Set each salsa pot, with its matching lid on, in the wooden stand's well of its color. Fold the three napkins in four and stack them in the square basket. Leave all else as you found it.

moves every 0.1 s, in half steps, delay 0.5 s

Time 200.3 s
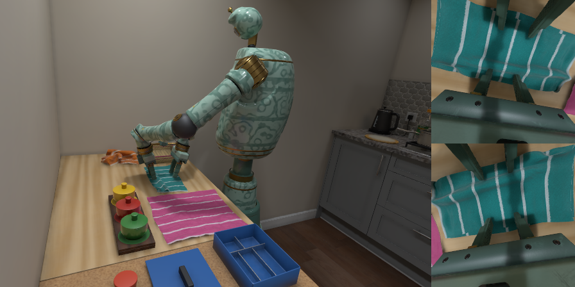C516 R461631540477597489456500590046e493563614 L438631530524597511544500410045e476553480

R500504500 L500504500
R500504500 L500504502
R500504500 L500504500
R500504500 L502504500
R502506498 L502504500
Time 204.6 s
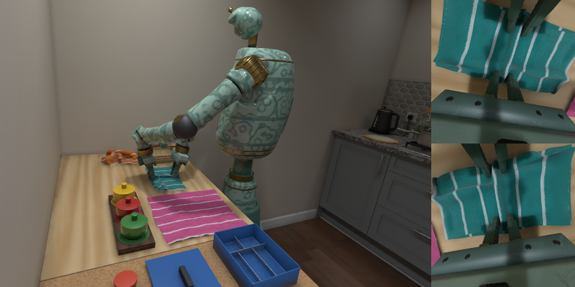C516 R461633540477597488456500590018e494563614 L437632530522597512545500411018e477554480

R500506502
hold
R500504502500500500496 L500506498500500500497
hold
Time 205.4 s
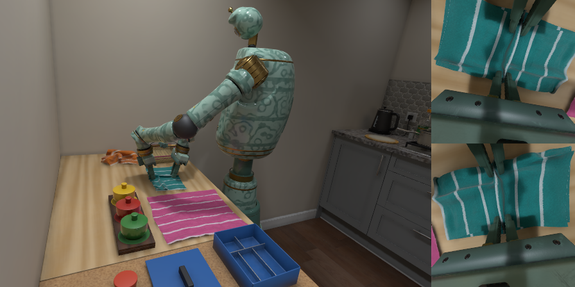C516 R461633540476596489456500590010e494563614 L437632530523597512545500411003e477554480

R500504502 L500504500500500500500
hold
L502506498
hold
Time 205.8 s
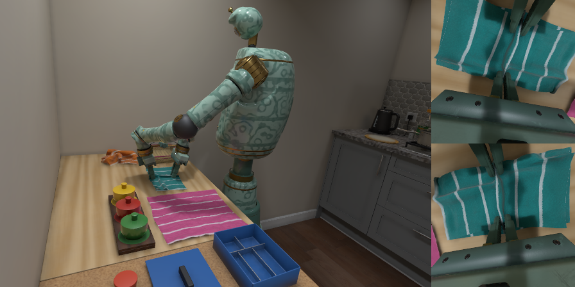C516 R461633540476596488456500590009e494563614 L438632530523597512545501410004e477554480

L500504498
hold
hold
R500506502
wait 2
R500498502 L502496498
R500488502 L502488498
R500476500 L500476500
R500466500 L500466502
R500464500 L500464500
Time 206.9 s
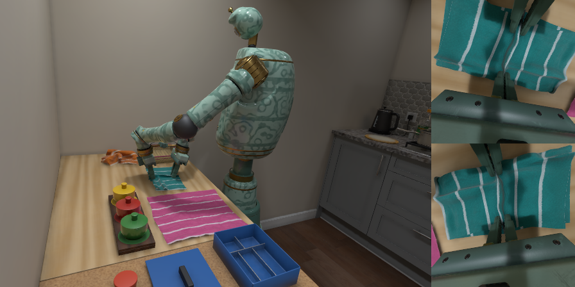C516 R461633540477597488456500590009e494563614 L437632530523597512545501410002e477554480

R500466500 L500466498
R500466500 L500466500
R502464500 L500464500
R502464500 L502464500
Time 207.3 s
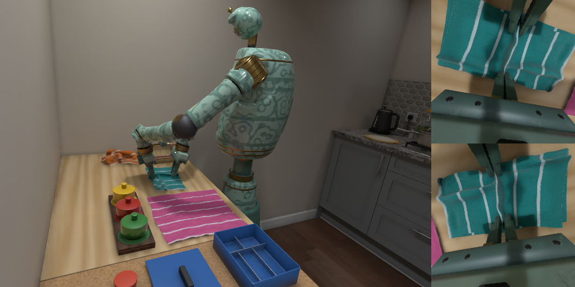C516 R461630540477597488456500590009e494563615 L438630530523597512545500411002e476553478

R500466500 L502466500
R500466500 L500466500
R500466500 L500464500
R500466500e488490500 L502464500
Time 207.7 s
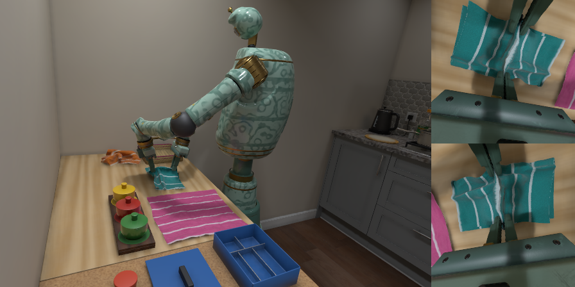C516 R461624540477597488456500590009e492562616 L437623530523597512545500411002e475551475

R502464500e486488500 L500464500
R502464500 L500466500
R500466500 L500466500
R500466500 L500464500500502500500
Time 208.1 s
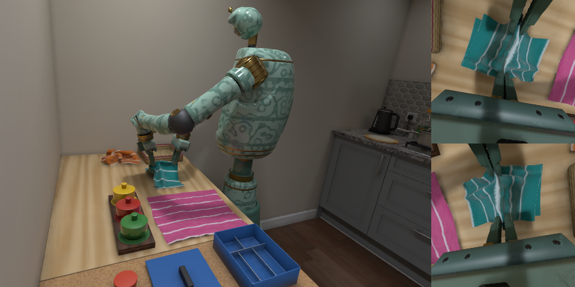C516 R461615540477597488456500590009e491561617 L437614530523597512545500411002e474548472

R500464498 L502464500
R500464498 L502466500
R502466500 L500464500
R502466500 L500464500
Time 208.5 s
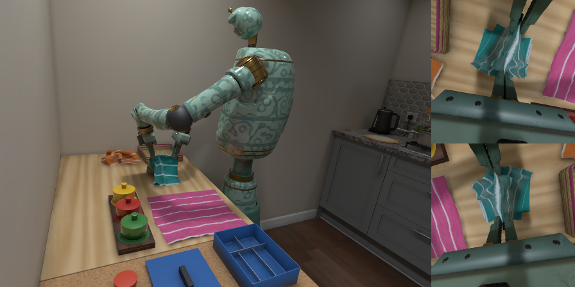C516 R461607540477597488456500590009e489559617 L438607530523597512545500411002e472544470

R500464500 L500464500
R500466500 L502466498
R500466500 L500466500
R500466500 L500468500498500500500
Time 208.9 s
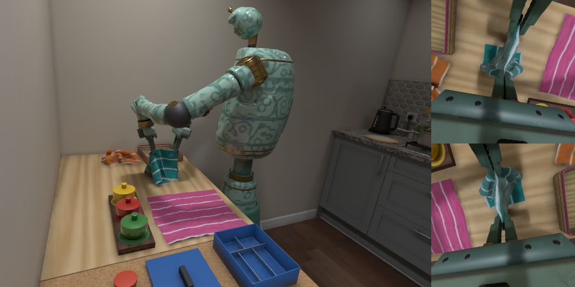C516 R461599540477597488456500590009e486557617 L438599530523597512544501410002e471541468

R502470500 L502470500
R502478500 L502478500
R500486500 L500484500
R500492500 L500492500
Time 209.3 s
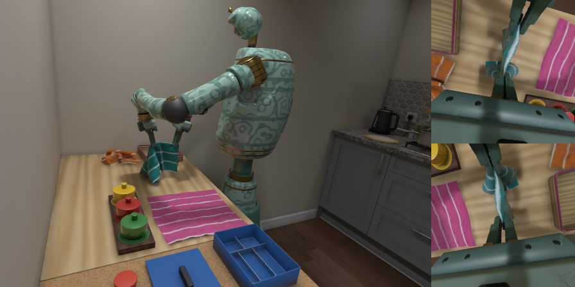C516 R461592540477597488456500590009e484555616 L438591530523597512544501410002e469537466

hold
hold
hold
hold
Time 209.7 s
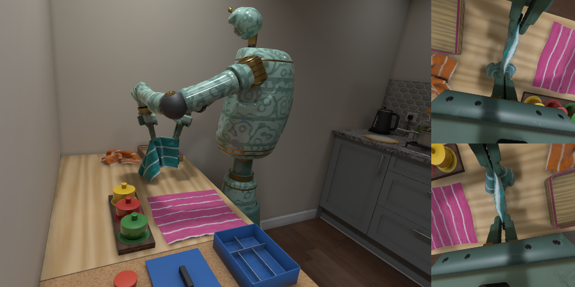C516 R461586540477597489456500590009e481552616 L438586530523597511544500410002e467533465

hold
hold
hold
hold
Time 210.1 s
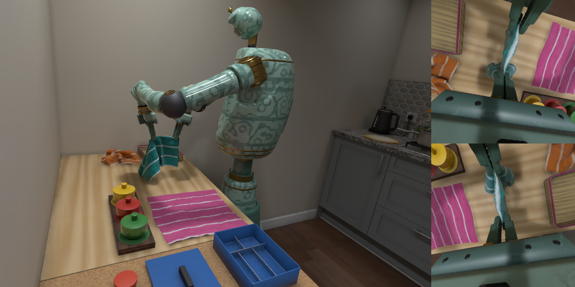C516 R461585540477597489456500590009e481551616 L438584530523597511544500410002e467532465

hold
hold
hold
R502500511 L502498511
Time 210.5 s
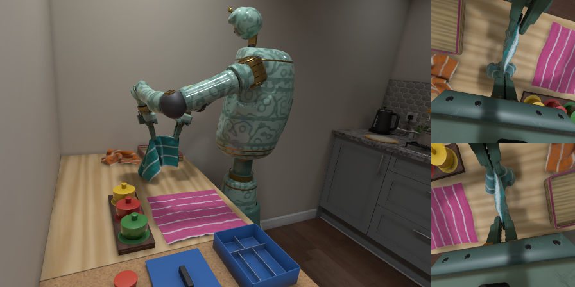C516 R461585540477597489456500590009e481551616 L437584530523597511544500410002e467532465

R505500521 L505498521
R505498533502498500500 L505500531500498500500
R506498539 L506500537
R505500543500498500500 L508500540500498500500
R507500544500498500500 L507500542500498500500
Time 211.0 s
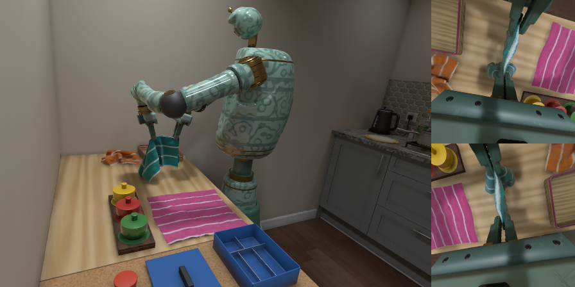C516 R461585540477597489456500590009e481551616 L438584530523597511544500410002e467532465

R507500544500498500500 L507498542502498500500
R505500543 L508498540
R505500541502498500500e514504539 L508500540500498500500
R507500542502498500500 L507500542500496500500
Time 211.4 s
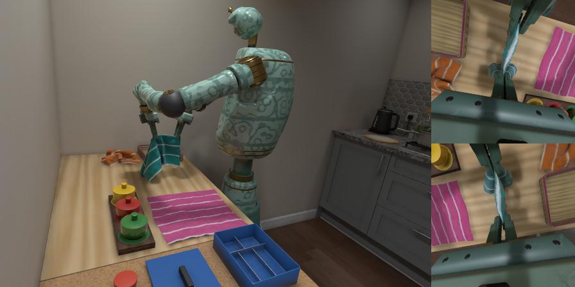C516 R461585545477597489455499589009e481551622 L438584535523597511545500411002e465533470

R506500539500498500500 L508500540
R504500535500498500500 L507498534500498500500
R504500527 L506498525
R503498517 L503500517
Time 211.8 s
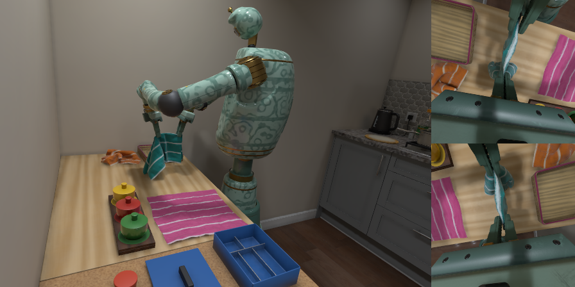C516 R463585556477597488454500589009e483551632 L440584545523597512546500411002e464533476

R503498509 L501500508
hold
R500500500
hold
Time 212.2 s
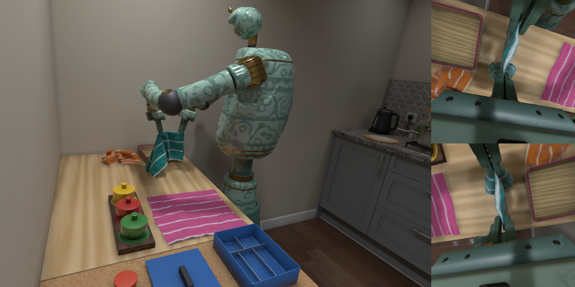C516 R464585564477597488452500588009e486551640 L441585553523597512548500412002e462534483

hold
hold
hold
hold
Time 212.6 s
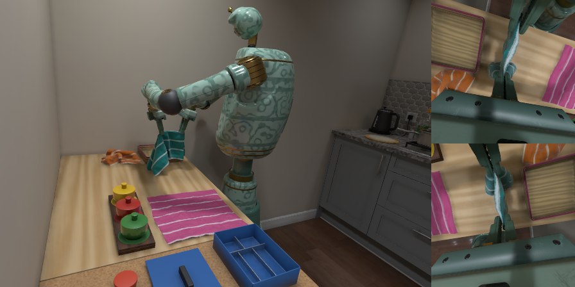C516 R464585567477597488452499588009e487551642 L441585556523597512548500412002e462534485

hold
R500500498500498500500 L503498496 B500500499
R501500496 L501498494500498500500 B500500497
R501498494500498500500 L501500492 B501500496
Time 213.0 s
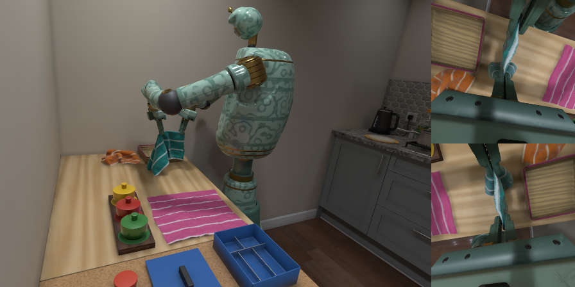C516 R464585567477597488452499588009e487551642 L441585556523597513548500412002e462534485

R501498492 L502500490500498500500 B501499494
R502500490500496500500 L502500488500496500500 B501499493
R502500488 L502498486 B501499491
R502500486500496500500 L503498482500496500500 B501499490
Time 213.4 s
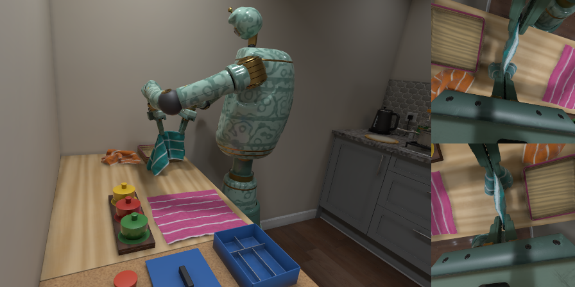C516 R464585567477597488452499588009e487551642 L442585556523597513548500412002e462534485

R501500484500494500500 L504500478500494498500 B501499488
R501498482500494500500 L504500478500494498500 B501498487
R501498480500494502500 L504500474500494500500 B501498485
R502498478500494502500 L504500474500494500500 B502498484
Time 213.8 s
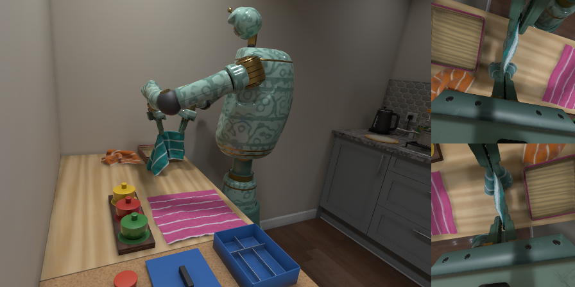C516 R464585567477597488452499587009e488551642 L441585556522597513549500413002e461534484

R502500476500494500500 L505500470498494500500 B502498483
R500500474500492500500 L503498468498494500500 B502498482
R502498474500492500500e498508477 L505498468500492500500 B502498481
R502498474500492500500 L506498466500492500500 B502498479
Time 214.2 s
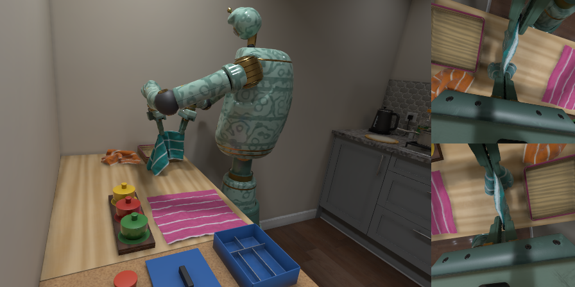C516 R464585567477597488451499587009e489551642 L441585556523596513549500413002e459534483

R503500470500492500500 L506500464500492500500 B502498478
R503500470500492500500 L506500464500492500500 B502498478
R503498468500490500500 L504500462500490500500 B502498478
R503498468498490500500 L505500460500490498500e515504460 B503497477
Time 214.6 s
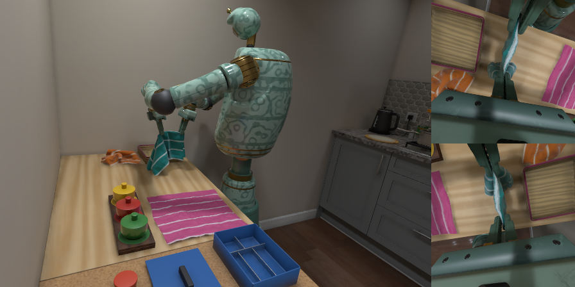C516 R464585567477597488451499587009e491552641 L442585556523597512548500412002e456533482

R503500468498490500500 L507498461500492498500 B503497476
R501500470500490500500 L506500463498492500500 B502497476
R501498468500490502500 L507500461498490500500 B502498476
R504498466500490502500 L507498457500490500500 B503498476
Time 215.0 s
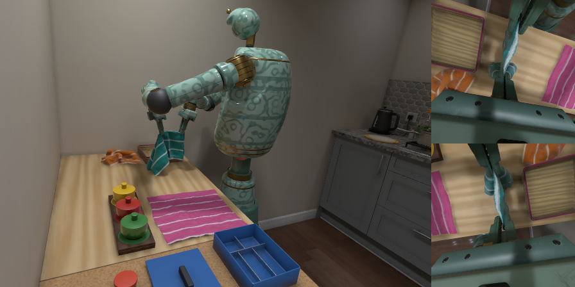C516 R464585567477597488452499588009e495553640 L442585556523597513548500412002e452533480

R504500466500490500500 L505498458500490500500 B503497476
R501500468500492500500 L505500460500490500500 B502497476
R501498470500490500500 L506500463500490500500 B502497476
R503498468500490500500 L507498461500490500500 B503497476
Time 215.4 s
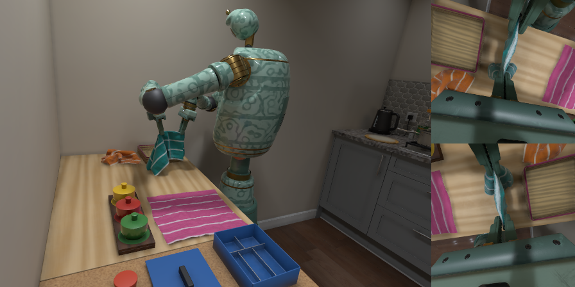C516 R464585567477597488451500587009e498553640 L442585556523596513548500412002e449533480

R504498466500490500500 L505500460498492500500 B503498476
R501500470500492500500e498504473 L504500462498492500500 B502498477
R501500470500492500500 L506500463500492500500 B502498478
R505498470500492500500 L506498463500492500500 B502497479
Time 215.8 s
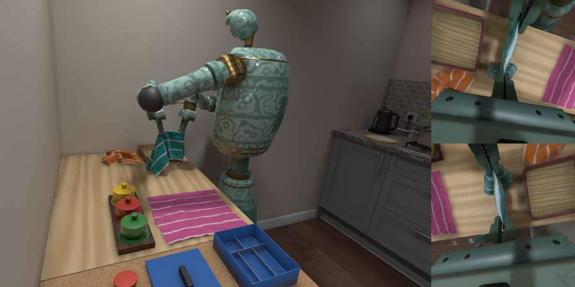C516 R464585567477596488452499588009e501553639 L441585556523596513549500413002e445532478

R503500472500492500500 L506498466500492500500 B502498480
R500500474500492500500 L505500468500492500500 B502498480
R502500476500492500500 L503500470500492500500 B502498481
R502498476500492502500 L503500470500492500500 B502498482
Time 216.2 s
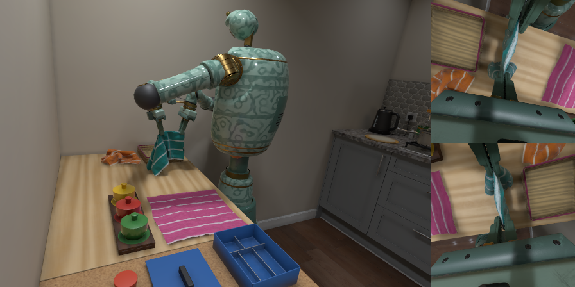C516 R464585567477597488452499588009e504553637 L441585556523597512548500412002e442529478

R504498478500494500500 L505500472500494500500 B502498484
R501500480500494500500 L504498474500494500500 B502498485
R501500482500494500500 L504498478 B501499486
R503500484500494500500 L503500480498496498500 B501499488
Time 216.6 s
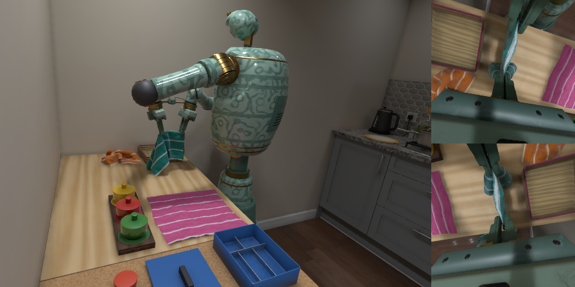C516 R464585567477597488452499588009e507553636 L442585556523597513548500412002e440527478

R503498484 L503500480500496500500 B501499489
R502498486500496500500 L503498484500496500500 B501499490
R500500490 L502498488500496500500 B501499492
R499500492 L502500490 B501499494
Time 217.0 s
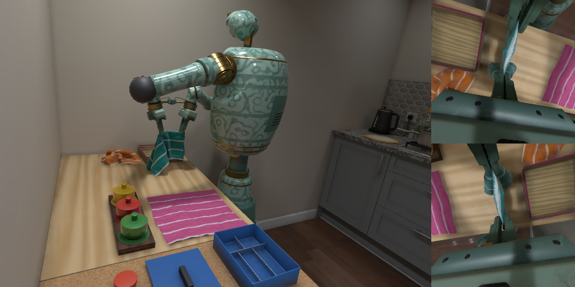C516 R464585567477597488452499588009e509552635 L442585556522597513548500412002e438524478

R501498494500498500500 L501500492500498500500 B501499495
R503498496 L501500494
B500500499
hold
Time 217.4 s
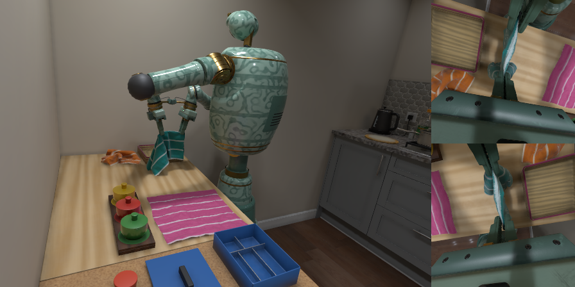C516 R464585567477597488452499588009e511552635 L442585556523597513548500412002e436522478

R500500498
hold
hold
R497504506 L499504506
